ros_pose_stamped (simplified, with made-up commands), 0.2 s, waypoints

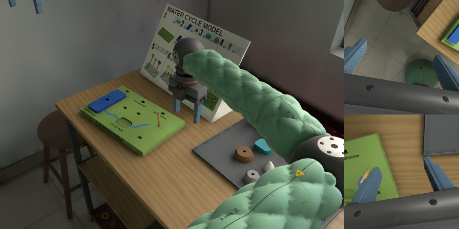R 874 -83 110, 0 0 -100, -24 -97 0, 70. L 875 522 337, 0 0 -100, 0 -100 0, 110. Camera 123 -431 776, 69 36 -63, 47 -88 0
right_pose: {position: {x: 0.8744, y: -0.0827, z: 0.1097}, orientation: {x: 0.992, y: -0.123, z: -0.001, w: 0.001}}
right_gripper: {position: 0.0701}
left_pose: {position: {x: 0.8751, y: 0.5223, z: 0.3367}, orientation: {x: -1.000, y: 0.000, z: 0.001, w: 0.000}}
left_gripper: {position: 0.1100}

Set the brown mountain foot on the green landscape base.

right_pose: {position: {x: 0.8780, y: -0.1379, z: 0.1067}, orientation: {x: 0.992, y: -0.123, z: -0.001, w: 0.002}}
left_pose: {position: {x: 0.8752, y: 0.5223, z: 0.3366}, orientation: {x: -1.000, y: 0.000, z: 0.001, w: 0.000}}
